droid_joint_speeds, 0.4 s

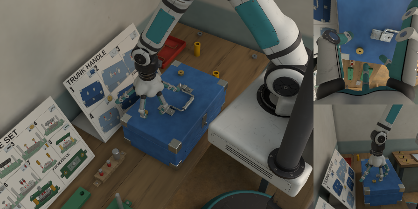R joints -20 30 123 0 27 -127, 465 148 199, 0 0 -100, -84 55 0, 89, tips 0 -58 147, 111 -36 131, 29 40 147, -29 41 147, -113 -37 129. Torso joints 860. Base. Camera -197 744 1213, 48 -45 -75, -73 -68 -5

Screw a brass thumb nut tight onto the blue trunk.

[-0.06, 0.06, -0.12, -0.02, 0.05, -0.48, 0.64, 0.000, 0.031, 0.000, 0.000, 0.000, 0.000, -0.020, -0.028, 0.000, 0.020, -0.028, 0.000, 0.000, 0.000, 0.000, 0.000, 0.000, 0.000, 0.000]
